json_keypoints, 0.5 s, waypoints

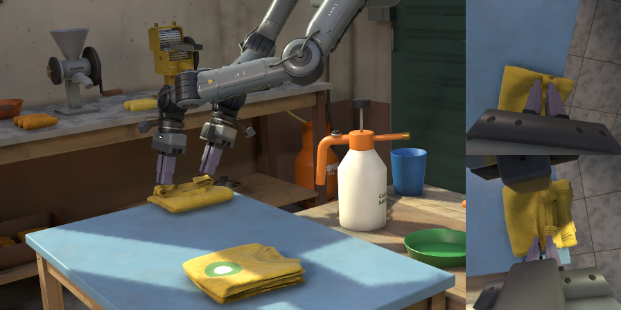R 469 125 853, 40 19 -90, 37 -93 -3, 13. L 591 168 851, 22 12 -97, 37 -93 -3, 13. Base. Camera 764 1896 1337, -20 -95 -24, -97 22 -6
{"right": {"points": [421.1, 102.2, 960.5, 463.1, 139.8, 853.4, 475.3, 109.4, 852.5]}, "left": {"points": [565.1, 153.3, 967.5, 597.2, 152.2, 850.7, 584.6, 183.2, 851.7]}, "base": [0.0, 0.0, 0.000]}

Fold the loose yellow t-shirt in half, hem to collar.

{"right": {"points": [415.0, 141.0, 951.4, 457.0, 171.1, 841.9, 469.2, 140.7, 843.1]}, "left": {"points": [553.4, 185.6, 955.9, 585.6, 176.3, 839.5, 573.1, 207.4, 838.4]}, "base": [-0.1, 0.2, 0.000]}
